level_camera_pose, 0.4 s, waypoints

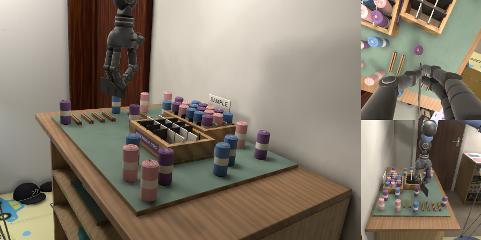R -184 174 1017, -1 100 0, -62 -1 -78, 0, tips 0 -10 176, 15 10 178, -15 10 178. Base. Camera 339, 2 28 96, 100 -8 0
R454544504499600500438499422000t500500500i500500500m500500500 B500500500

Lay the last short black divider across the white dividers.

R472541490496600498475497403000t500519490i500485493m500485493
